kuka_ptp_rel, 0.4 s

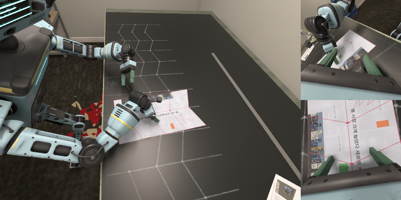R joints 80 14 -51 80 -150 82 36, 659 -88 17, 48 9 -87, 18 -98 0, 110. L joints 68 28 -30 92 101 -82 -110, 517 86 116, -12 -89 -45, -58 43 -70, 80. Torso joints 391. Camera 499 -500 738, 17 57 -81, 98 -17 9

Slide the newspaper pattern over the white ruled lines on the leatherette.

R: PTP_REL {A1 -0.39, A2 1.19, A3 0.32, A4 0.47, A5 0.51, A6 -0.48, A7 -0.60}
L: PTP_REL {A1 0.07, A2 -0.05, A3 -0.04, A4 -0.02, A5 -0.05, A6 0.00, A7 0.06}
